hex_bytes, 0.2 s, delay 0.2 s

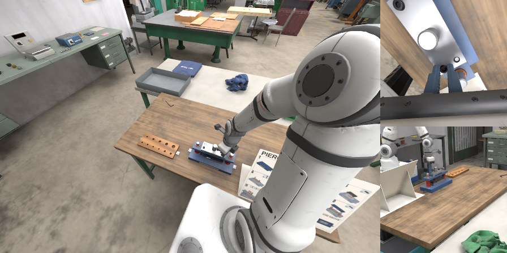R 184 626 308, 0 100 -2, 75 1 66, 12. Base. Camera 767, 0 78 62, 100 0 0

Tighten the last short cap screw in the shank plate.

8007FF8007F37F9DA6FFF800800800
